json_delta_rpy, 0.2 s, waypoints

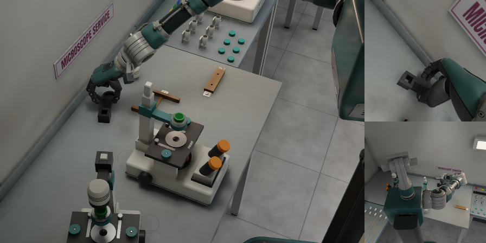R 666 -250 46, -1 1 -100, 100 2 -1, 35, tips 15 22 124, 24 72 125, 6 72 125, -10 40 66, -21 39 59. Base. Camera 385 862 1186, 3 -68 -73, -99 -9 5

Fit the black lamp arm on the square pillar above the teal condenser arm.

{"arm": {"position": {"x": 0.3, "y": -1.3, "z": -24.0}, "grip": 0.30, "thumb": {"thumb_x": 0.0, "thumb_y": 4.0, "thumb_z": 0.0}, "index": {"index_x": 0.0, "index_y": -3.0, "index_z": 0.0}, "middle": {"middle_x": 0.0, "middle_y": -3.0, "middle_z": 0.0}, "ring": {"ring_x": 0.1, "ring_y": 0.1, "ring_z": -0.1}, "little": {"little_x": 0.5, "little_y": 0.2, "little_z": -0.7}}, "base": {"forward": 0.1, "left": 0.0, "turn_left": 0.0}}
